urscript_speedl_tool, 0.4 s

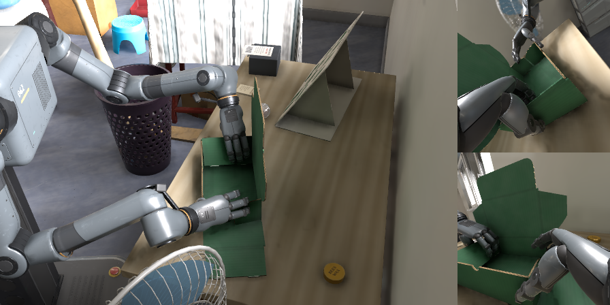R -37 854 819, 13 63 76, 97 -25 4, 94, tips 17 -9 123, 28 95 125, 6 109 123, -18 110 117. L 1 880 1045, 15 99 -4, -16 7 98, 40, tips 18 -19 123, 26 -76 125, 6 -77 124, -15 -74 121. Base. Camera 926, -1 64 76, 100 2 0

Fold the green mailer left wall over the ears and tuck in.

speedl(in_tool([0.000, 0.000, 0.000, 0.00, 0.00, 0.00]), a=5) # right
rq_move(41) # right
set_thumb([-0.002, -0.011, -0.001]) # right
set_index([-0.001, 0.003, 0.000]) # right
set_middle([0.000, 0.000, 0.000]) # right
set_ring([0.000, 0.000, 0.000]) # right
speedl(in_tool([-0.001, 0.011, 0.014, -0.08, 0.01, 0.02]), a=5) # left
rq_move(177) # left
set_thumb([0.000, -0.009, -0.002]) # left
set_index([-0.001, 0.009, -0.002]) # left
set_middle([0.000, 0.012, 0.000]) # left
set_ring([0.000, 0.004, 0.000]) # left
set_base([0.000, 0.000, 0.000])
